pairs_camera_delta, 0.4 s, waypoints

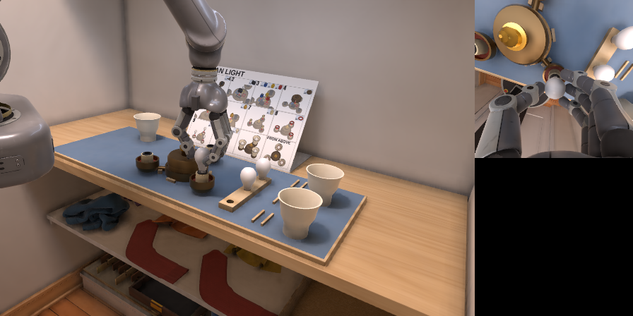R -88 -15 869, -7 92 37, 97 15 -19, 37, tips 0 -29 176, 30 20 177, 0 31 179, -30 22 177. Base. Camera 440, 6 -92 -38

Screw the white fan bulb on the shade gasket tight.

position x=+1 y=+0 z=+3 rotation rx=-3.5 ry=+49.8 rz=+20.1 grip=-15 thumb thumb_x=+0 thumb_y=+8 thumb_z=-2 index index_x=+0 index_y=+0 index_z=+0 middle middle_x=+0 middle_y=-13 middle_z=-3 ring ring_x=+0 ring_y=+0 ring_z=+0 | base forward=+0 left=+0 turn_left=+0.0
